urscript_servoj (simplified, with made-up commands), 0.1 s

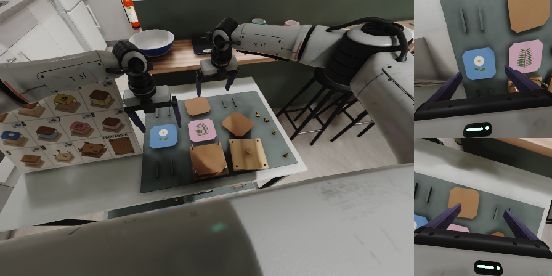R joints 90 22 -99 66 -97 69 39, 650 -137 107, 30 4 -95, 13 -99 0, 128. L joints 88 26 -95 88 -92 84 62, 495 103 93, 0 0 -100, 0 -100 0, 128. Torso joints 369. Base. Head -10 57. Camera 138 -13 524, 53 -10 -84, -18 -98 0
right: servoj([1.5768, 0.3806, -1.7216, 1.1492, -1.6963, 1.1983, 0.6831])
right: rq_move(0)
left: servoj([1.5393, 0.4486, -1.6585, 1.5322, -1.5973, 1.4663, 1.0884])
left: rq_move(0)
set_torso([0.369])
set_base([0.000, 0.000, 0.0000])
set_head([-0.1828, 1.0016])

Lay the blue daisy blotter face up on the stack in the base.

left: servoj([1.5067, 0.4539, -1.6745, 1.4905, -1.6209, 1.4356, 1.0455])
set_base([0.000, 0.000, 0.0006])
set_head([-0.1812, 1.0004])
